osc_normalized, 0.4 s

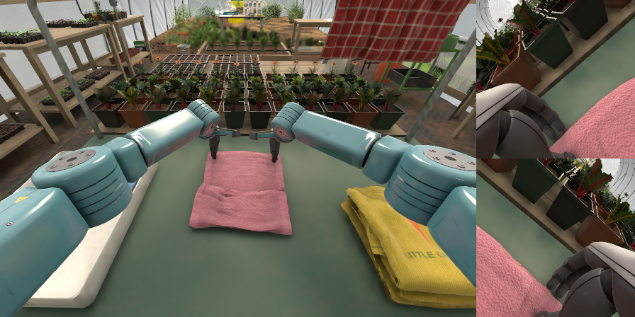R 743 -123 17, 2 0 -100, 99 -14 2, 30, tips 15 24 124, 21 69 125, 4 69 125. L 760 82 17, 2 0 -100, -100 -8 -2, 30, tips 15 -25 124, 21 -69 125, 4 -69 125. Base. Head 0 40. Camera 204 0 453, 77 0 -64, 0 -100 0

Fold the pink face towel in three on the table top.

[-0.010, 0.001, -0.006, 0.000, 0.000, 0.000, 0.53, 0.003, 0.029, 0.000, 0.000, -0.022, 0.000, 0.000, -0.029, 0.000, -0.003, -0.001, -0.006, 0.000, 0.000, 0.000, 0.55, 0.003, -0.034, -0.001, 0.000, 0.032, 0.000, 0.000, 0.032, 0.000, 0.000, 0.000, 0.000, 0.000, 0.000]
